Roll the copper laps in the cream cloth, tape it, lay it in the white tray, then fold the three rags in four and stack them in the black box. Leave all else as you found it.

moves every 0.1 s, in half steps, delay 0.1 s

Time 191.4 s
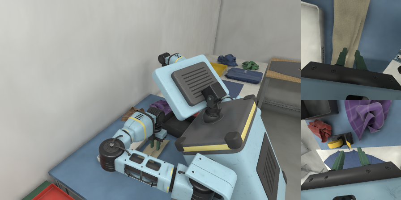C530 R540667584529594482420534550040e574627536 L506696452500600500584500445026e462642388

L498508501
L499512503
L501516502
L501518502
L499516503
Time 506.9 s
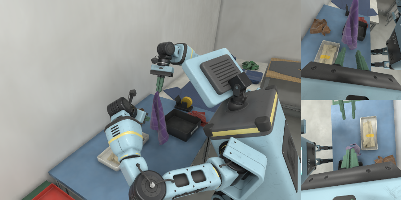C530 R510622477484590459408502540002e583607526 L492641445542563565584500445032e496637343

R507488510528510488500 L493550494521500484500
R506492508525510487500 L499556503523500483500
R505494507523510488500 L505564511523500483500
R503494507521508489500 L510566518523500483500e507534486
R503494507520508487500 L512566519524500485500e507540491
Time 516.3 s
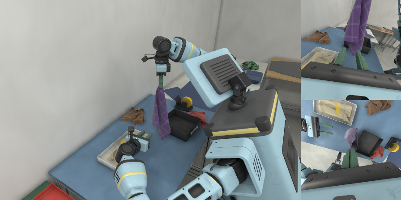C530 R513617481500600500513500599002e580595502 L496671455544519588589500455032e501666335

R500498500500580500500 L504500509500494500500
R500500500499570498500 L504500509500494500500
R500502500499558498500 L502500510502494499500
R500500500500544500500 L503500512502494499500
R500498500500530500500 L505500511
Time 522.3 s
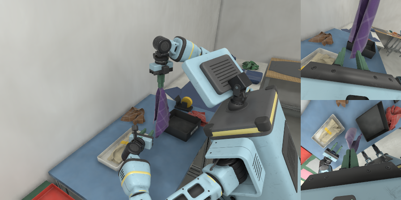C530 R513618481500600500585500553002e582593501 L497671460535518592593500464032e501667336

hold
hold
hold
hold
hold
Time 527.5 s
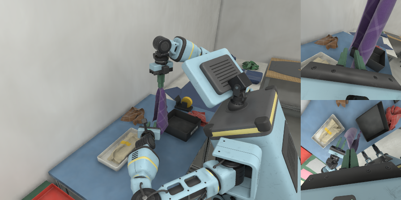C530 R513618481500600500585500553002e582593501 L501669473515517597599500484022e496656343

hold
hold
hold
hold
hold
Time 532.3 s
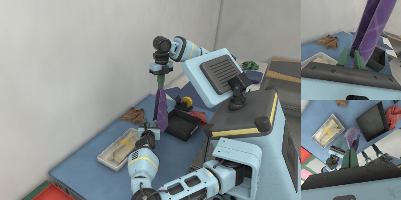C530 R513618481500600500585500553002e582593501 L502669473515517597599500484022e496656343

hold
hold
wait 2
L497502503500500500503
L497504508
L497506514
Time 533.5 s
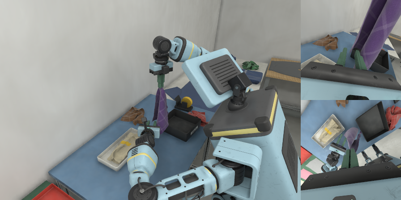C530 R513618481500600500585500553002e582593501 L501672479516517597599500484025e494656348

hold
hold
hold
hold
hold
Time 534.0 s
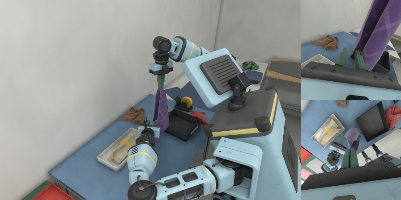C530 R513618481500600500585500553002e582593501 L501672481516517597599500484025e493656350

hold
hold
hold
hold
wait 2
L501500502500500500492
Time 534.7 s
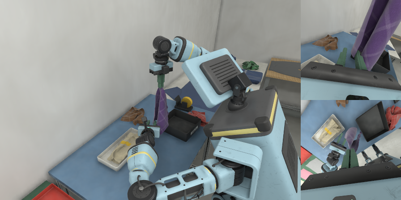C530 R513618481500600500585500553002e582593501 L501672481516517597599500484025e493656350

L500500504
L500500504
L502500504500500500493
L501500502
L500502500500500500496
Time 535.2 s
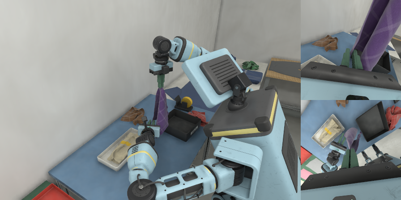C530 R513618481500600500585500553002e582593501 L502672481515517597599500484009e493655351

hold
L500500500500500500497
hold
hold
hold
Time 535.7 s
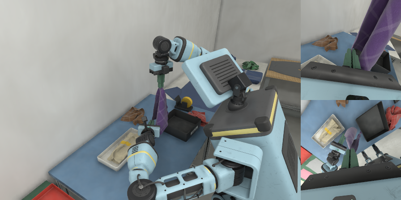C530 R513618481500600500585500553002e582593501 L501672481515517597599500484002e493655351

hold
hold
hold
hold
hold
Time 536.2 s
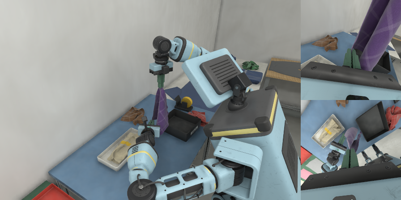C530 R513618481500600500585500553002e582593501 L502672481516517597599500484002e493655351

hold
hold
hold
hold
hold
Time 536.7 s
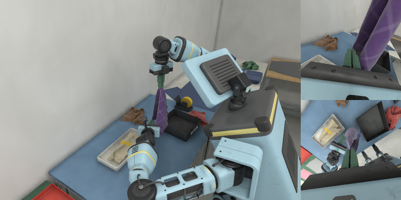C530 R513618481500600500585500553002e582593501 L502672481516517597599500484002e493655351

hold
hold
hold
hold
hold
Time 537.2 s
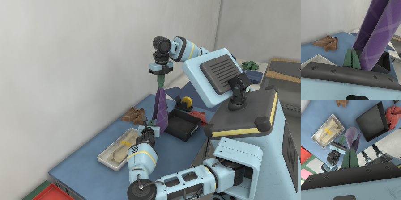C530 R513618481500600500585500553002e582593501 L502672481516517597599500484002e493655351

hold
hold
hold
hold
R500500500500496500500 L497498493496502502500
R500500500500488500500 L492496486492502501500
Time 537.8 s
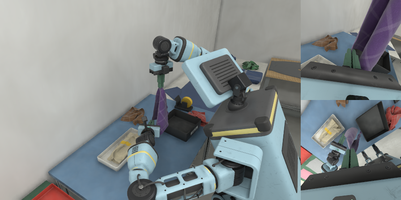C530 R513618481500600500585500553002e582593501 L502672481516517597599500484002e493655351

R497502499501480502500 L484492474488504503500
R497502499503472501500 L480490465484506503500
R497502497503466501500 L478490459482508503500
R497504497501466502500 L477486458482508503500
R497504499501466502500 L477486458480508504500
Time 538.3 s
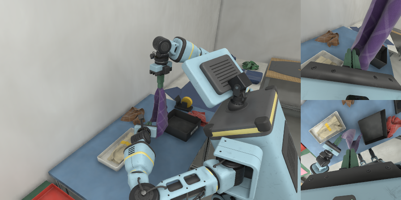C530 R512618480499600501572500570002e581594501 L497670474519529594598500480002e495654345

R497502499502464504500 L478484459481508506500e506472484
R497504499502464506500 L479482461481508506500
R497506497502466506500 L479482461481506506500
R496506500502466506500 L480482463481508506500
R497506499502466506500 L480480463481508506500
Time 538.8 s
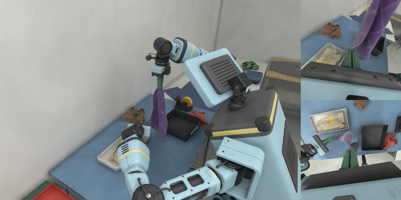C530 R512619480495600502545501589002e581594504 L492665462524547585596500473002e497648341

R497506499503464507500 L480480465479508507500
R497508497503466507500 L483480466481506506500
R497508497501466508500e509500520 L483478466481506506500
R497510499499466509500e510500524 L482478469481508506500
R497512499500466511500e512502528 L483478470482508508500
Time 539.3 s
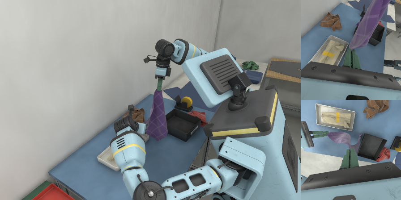C530 R511621479489599501513500599002e583595509 L486660452526563574594500467002e497643340

R496512500500466511500 L485480471482508508500
R497512497500466511500 L485478471482508508500
R497514497498466510500 L485478471482508508500
R497514499496466511500 L489478474482508508500e499470513
R497516499497468512500 L490478478482506508500
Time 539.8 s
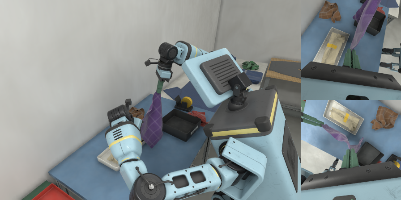C530 R510625479480598496481500598002e585597517 L482654444526576560592500460002e496637344

R497516499495468513500 L489478481482506510500
R497516499495468513500 L491478480482508510500
R497516499495468513500e510520533 L491476480482508510500
R497518499495468513500e507522532 L492476482484506509500
R497518499492468512500e505528533 L494476485484506509500
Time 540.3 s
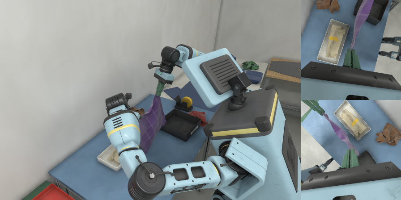C530 R509629478472595484451501587002e587603526 L480648438523587544589500454002e496630348

R496518500490468511500 L497476488482508510500
R496518502490468511500 L498476490482508510500
R497516499490468511500 L498476490484506509500
R497516499490470511500 L498476490486506508500
R497514499490474511500 L499478492486506508500
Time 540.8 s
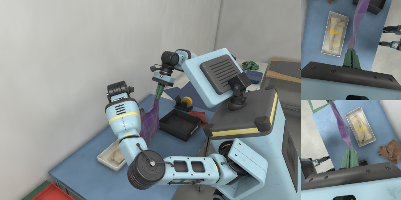C530 R508634478470589466427501568002e587612535 L479641435517594529586500449002e495624354

R499512498492480508500 L498484494490504507500
R499508498496486506500 L498490496493502505500
R499504498497492503500
R500500500
hold
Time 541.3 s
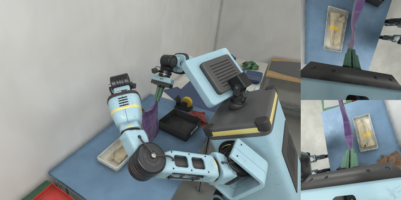C530 R508637478471585455416500555002e587619538 L478637433513597521584500446002e496620358

L500500500
hold
hold
hold
hold
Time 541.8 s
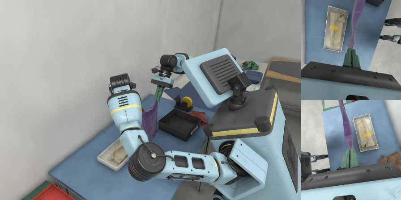C530 R508637478471585455416500555002e587619538 L478637433513597521584500446002e496620358

hold
hold
hold
hold
hold
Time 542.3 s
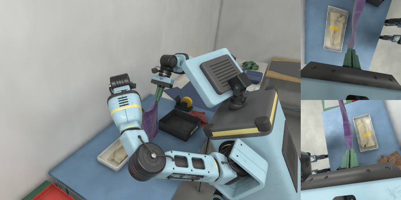C530 R508637478471585455416500555002e587619538 L478637433513597521584500446002e496620358

hold
hold
hold
R498506501502500499500 L498506501
R495514504504500498500 L494514502
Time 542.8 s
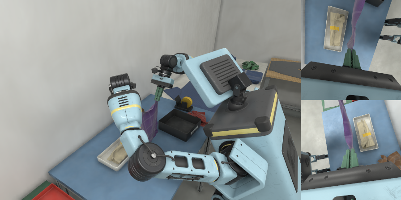C530 R508637478471585455416500555002e587619538 L478637433513597521584500446002e496620358

R488526507505500496500e493502494 L487526506
R484534509507500495500e491506493 L484534509
R486540508507500495500e491508495 L484540509
R490542507506500498500 L490542507
R497542503 L496542502
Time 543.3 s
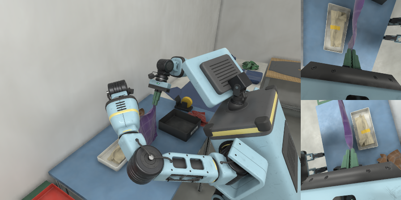C530 R504646480474588460416500555002e585620537 L475646435513597521584500446002e495623358

R506542498 L503542497
R512542493 L511540491e501514478
R517540488 L519538488e504510474
R523538483 L523536483
R525534483 L525536483
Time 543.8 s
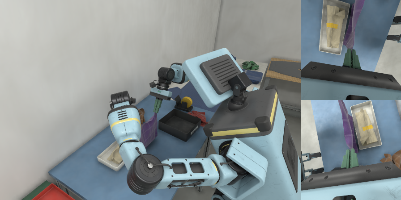C530 R507657478474588461416500555002e586625540 L478657433513597521584500446002e495628353

R527532482499500498500 L527534482
R527534482e512506512 L527534482
R527532482 L527532482
R529530481 L529532481
R529532481 L529532481
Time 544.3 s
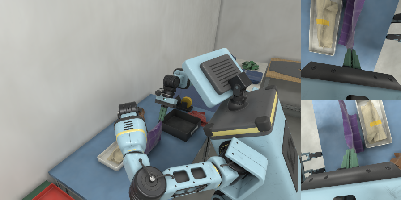C530 R515666473474588460416500555002e588628544 L485666428513597521584501446002e496633345

R529532481 L529532481
R528532479 L529530481499502498500
R528530479 L528530479
R531528480 L530530478499500498500
R533528479e507502506 L533528479499500498500
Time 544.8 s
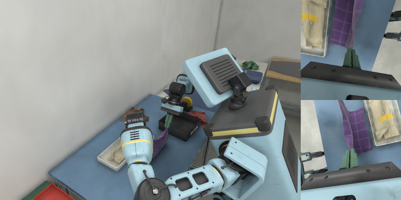C530 R523675468474588460416500555002e590631546 L493675423513597520584500445002e499637338

R532528478e503498501 L533528479497500497500
R530528478 L530528478
R531528480 L529528481499500498500
R533528479 L531528480498500496500
R532524478 L534522477498502494500
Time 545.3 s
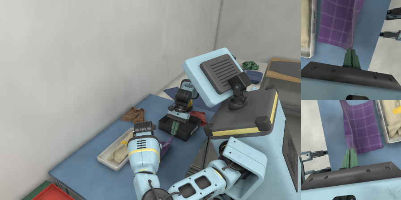C530 R531683462474588460416500555002e591632547 L502683417515597519584497446002e502640331

R534522477 L535520476498502494500
R535518476e499494498 L534518477495500493500
R532514478 L533516479495500493500
R523510483 L524510485496500495500
R516506491 L515506489498500496500
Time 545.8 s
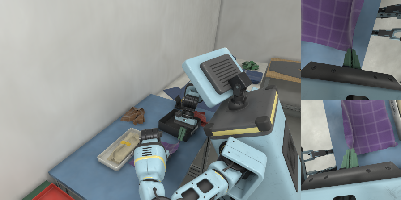C530 R540688457474588461416500555002e591632547 L511688411520597516583491445002e505643327

R507504497
L502502499499500498500
L500500500
L500500500
R501498497
R503498497 L504500498
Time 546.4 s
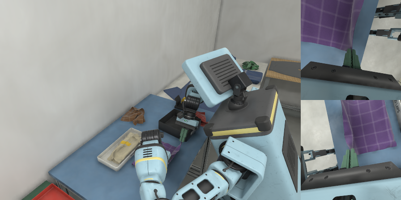C530 R541688456474588460416500555002e591632547 L512688411522596515583489446002e506643326

R505498496 L505500496499500498500
R510498493 L510498493497500497500
R514498492 L514496492495500493500
R516496491499500498500 L515494489494500492500
R515494489498500496500 L513492490494500492500
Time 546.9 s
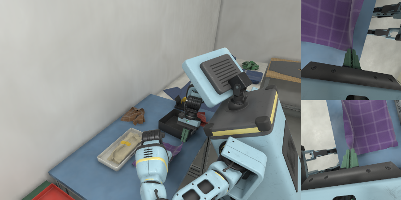C530 R544688454474588461416500555002e590632547 L514688409524596513583486446002e506643325

R511490491495498493500 L512490493494502492500
R508486494494498492500 L508486494494502492500
R504486498494500492500 L506488498495500493500
R502492499495500493500 L504492498498500494500
R502496499e503504501 L499496498498500496500e500492500
